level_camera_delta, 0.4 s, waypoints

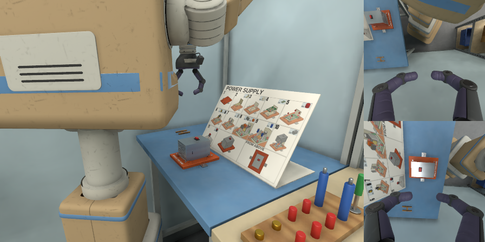R 21 101 715, 0 100 0, -89 0 -47, 45, tips 0 -31 130, 0 31 131. L -338 -77 763, 0 100 0, -91 0 -41, 25, tips 0 21 130, 0 -20 130. Base. Camera 350, -1 27 96, 100 3 0

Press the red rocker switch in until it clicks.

done
